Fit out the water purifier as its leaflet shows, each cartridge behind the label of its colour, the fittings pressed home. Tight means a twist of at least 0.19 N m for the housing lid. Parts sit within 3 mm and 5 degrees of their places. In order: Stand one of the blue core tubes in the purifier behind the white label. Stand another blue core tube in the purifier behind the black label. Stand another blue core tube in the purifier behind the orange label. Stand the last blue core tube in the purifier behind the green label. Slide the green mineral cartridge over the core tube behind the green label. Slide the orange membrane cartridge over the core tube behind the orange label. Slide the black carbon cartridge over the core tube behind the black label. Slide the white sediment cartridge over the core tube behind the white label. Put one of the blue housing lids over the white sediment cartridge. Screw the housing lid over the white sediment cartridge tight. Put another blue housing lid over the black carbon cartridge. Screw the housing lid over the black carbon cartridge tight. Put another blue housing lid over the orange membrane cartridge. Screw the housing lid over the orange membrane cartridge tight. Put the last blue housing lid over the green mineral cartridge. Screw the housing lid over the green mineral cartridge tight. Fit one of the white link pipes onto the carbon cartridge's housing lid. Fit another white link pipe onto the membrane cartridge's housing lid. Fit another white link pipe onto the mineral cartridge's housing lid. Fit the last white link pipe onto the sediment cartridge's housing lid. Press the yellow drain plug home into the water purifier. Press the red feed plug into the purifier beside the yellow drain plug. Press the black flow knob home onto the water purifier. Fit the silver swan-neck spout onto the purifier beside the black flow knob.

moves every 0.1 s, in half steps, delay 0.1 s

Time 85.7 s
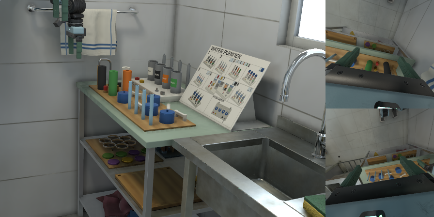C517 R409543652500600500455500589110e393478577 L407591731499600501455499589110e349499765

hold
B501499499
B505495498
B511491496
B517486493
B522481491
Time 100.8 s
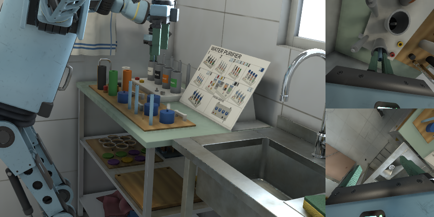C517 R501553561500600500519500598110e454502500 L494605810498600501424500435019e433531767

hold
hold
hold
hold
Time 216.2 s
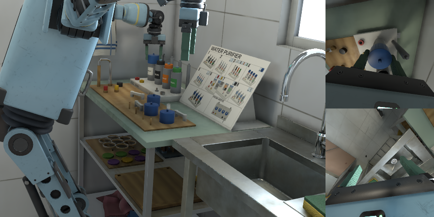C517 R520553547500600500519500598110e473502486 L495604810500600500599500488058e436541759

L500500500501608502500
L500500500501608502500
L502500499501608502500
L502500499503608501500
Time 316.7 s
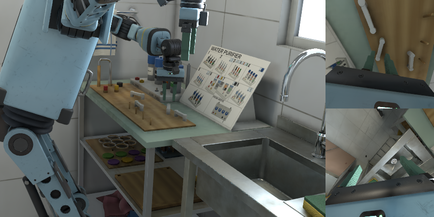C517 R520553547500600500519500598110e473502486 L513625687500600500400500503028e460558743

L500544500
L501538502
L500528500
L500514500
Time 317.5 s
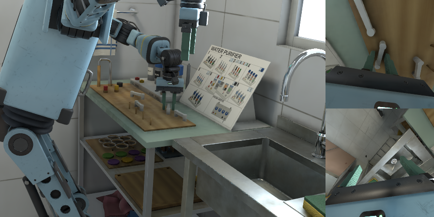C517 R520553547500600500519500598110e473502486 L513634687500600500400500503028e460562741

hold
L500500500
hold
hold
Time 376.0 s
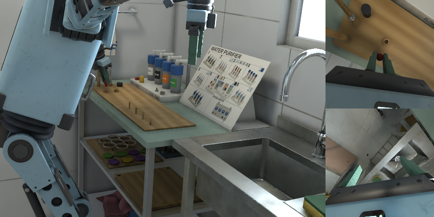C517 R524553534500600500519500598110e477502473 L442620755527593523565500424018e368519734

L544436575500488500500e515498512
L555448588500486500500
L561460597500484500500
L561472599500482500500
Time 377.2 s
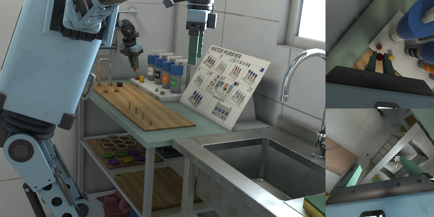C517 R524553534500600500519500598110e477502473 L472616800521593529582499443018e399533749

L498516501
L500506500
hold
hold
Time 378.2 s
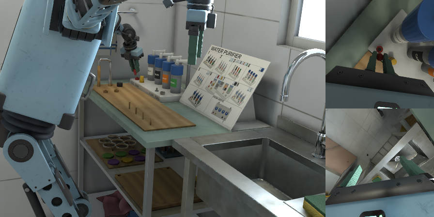C517 R524553534500600500519500598110e477502473 L474621804520594529582500443018e405536749

L507524514
L502522506
L500516500
L500512500
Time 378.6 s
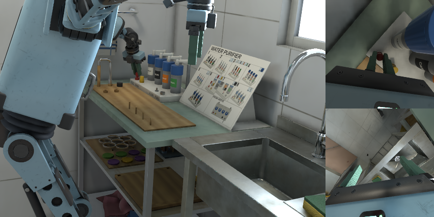C517 R524553534500600500519500598110e477502473 L475625806520593529582500443018e408539750

hold
hold
hold
L500514500
L500522500
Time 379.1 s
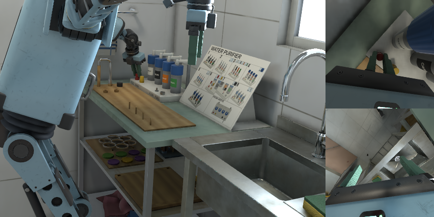C517 R524553534500600500519500598110e477501473 L475626806520593530582500443018e408539750

L498526501
L498530501
L498532501
L498528501
L498518501
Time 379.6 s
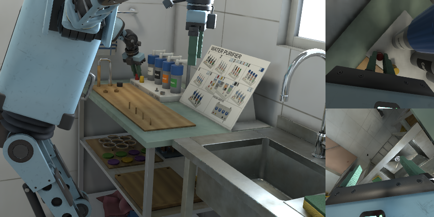C517 R524553533500600500519500598110e477501473 L475626806521593530582500443018e408539750

L498510501
L498508501499500503500
hold
hold
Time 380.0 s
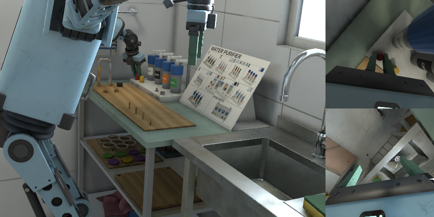C517 R524553534500600500519500598110e477502473 L475626806521593530582500443018e408539750

hold
L498502501
L498498501
hold
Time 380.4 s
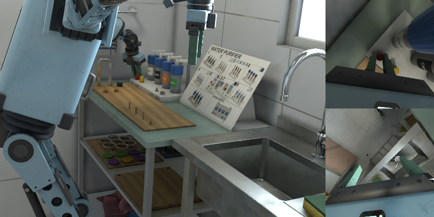C517 R524553534500600500519500598110e477502473 L475626806521593530582500443018e408539750

L498496501
hold
hold
L500498500
L498500501501500502515
L498502501
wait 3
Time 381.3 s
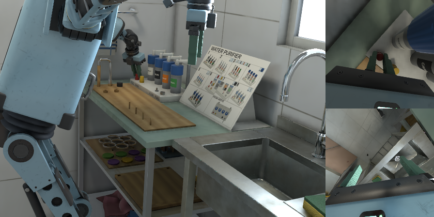C517 R524553534500600500519500598110e477502473 L475626806521593530582500443018e408539750

hold
hold
hold
hold
L502500499
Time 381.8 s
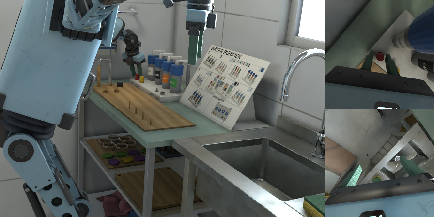C517 R524553534500600500519500598110e477502473 L475626806520593530582501443033e408539750

hold
L502500499
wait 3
L500480500
L497460499500496500515
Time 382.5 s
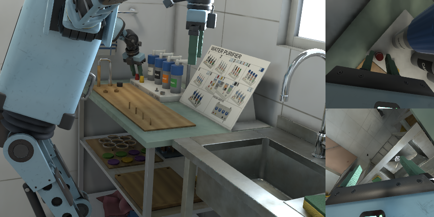C517 R524553534500600500519500598110e477502473 L475625806520593530582501443033e408539750

L486440490499480498500
L475434479499462498500
L470440477502442499500
L468458475502426499500
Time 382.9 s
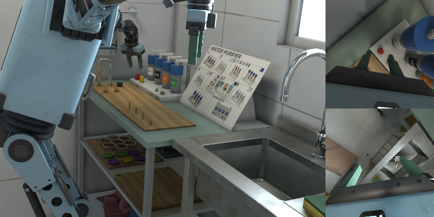C517 R524553534500600500519500598110e477501473 L471612803512593535594500467048e400533749

L467470474502416499500
L466472472503410501500
L464474471501408502500
L463476469501408502500
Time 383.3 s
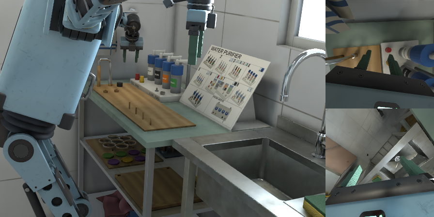C517 R524553534500600500519500598110e477501473 L463605797488592537595500532048e401533749

L464478464501408502500
L466480464501410502500
L471502466501420502500
L477532472499434504500
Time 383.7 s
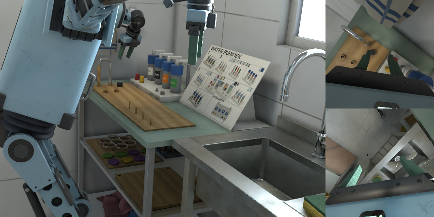C517 R524553534500600500519500598110e477501473 L456602790467591523556499583048e404534749

L484564480499454503500
L491588488501470502500
L496584495501484502500e529518502
L499564498
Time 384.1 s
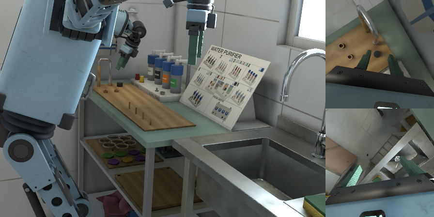C517 R524553534500600500519500598110e477502473 L453618787460590514533500594048e409538750

L502538499
L497522499
L498508501
L501504502
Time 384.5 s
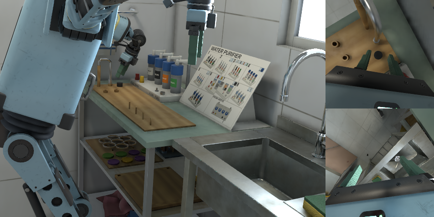C517 R524553534500600500519500598110e477502473 L453623787460591514533500594048e411540750

hold
hold
hold
L499520498
L499538496
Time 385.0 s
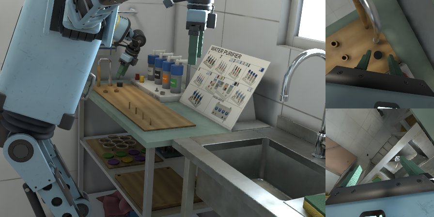C517 R524553534500600500519500598110e477502473 L453624787460591514533500594048e412540750

L499546498
L500542500
L502530499
L500516500
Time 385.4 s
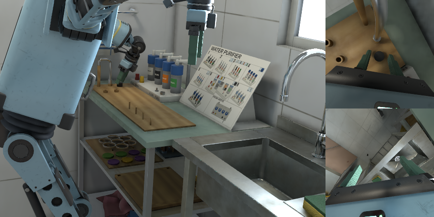C517 R524553534500600500519500598110e477502473 L453633786460591514533500594048e415544750

L500508500
hold
hold
L500500500499500498460
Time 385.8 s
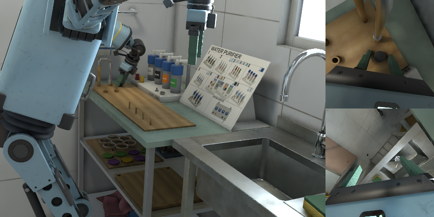C517 R524553534500600500519500598110e477502473 L453635786460591514533500594048e416544749

L500498500499500498460
L500498500500500500460
L500500500
hold
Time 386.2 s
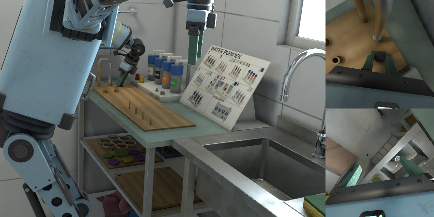C517 R524553534500600500519500598110e477502473 L453635787461591514533500594029e415544749

hold
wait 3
L502482499
L505462496500504500500
L519442487500518500500
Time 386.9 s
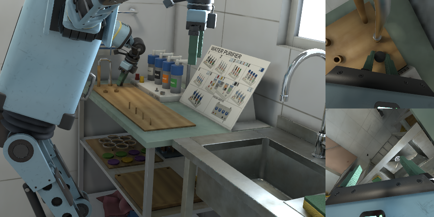C517 R524553534500600500519500598110e477502473 L454631786461591514534500594029e414542750

L534432475500534500500
L546442469500558500500
L554460468501578502500
L557472469503586501500
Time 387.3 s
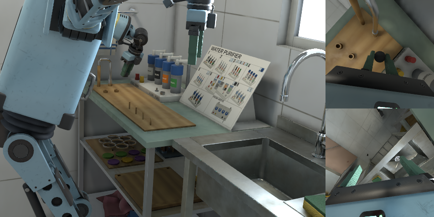C517 R524553534500600500519500598110e477502473 L463619780470591529569500572029e409538750

L557478469502588499500
L554484468500588500500
L555488465500588500500
L555490465500588500500
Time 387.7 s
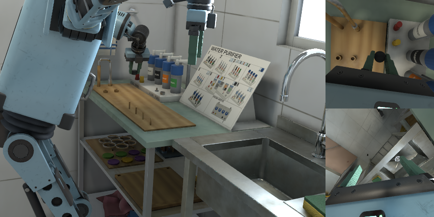C517 R524553534500600500519500598110e477502473 L475615772495591542599500514029e406536750

L555490463500586500500
L556490461502586499500
L558492460502588499500
L557494456500588500500
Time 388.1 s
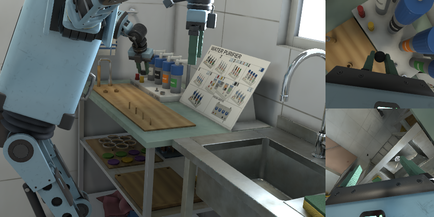C517 R524553534500600500519500598110e477502473 L487613764521590537587500450029e403535749

L558498454500586500500
L560506453500574500500
L556516454500556500500
L538528469500532500500
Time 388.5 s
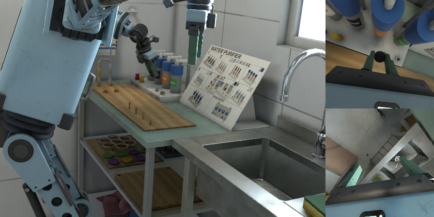C517 R524553534500600500519500598110e477502473 L499614753537591520548500412029e406537750

L517534488
L503528497
L500516500
hold
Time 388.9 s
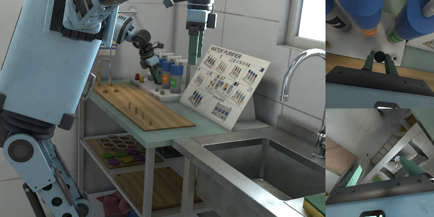C517 R524553534500600500519500598110e477502473 L502620751538591518544499410029e409539750

L500502500
L500502500
hold
hold
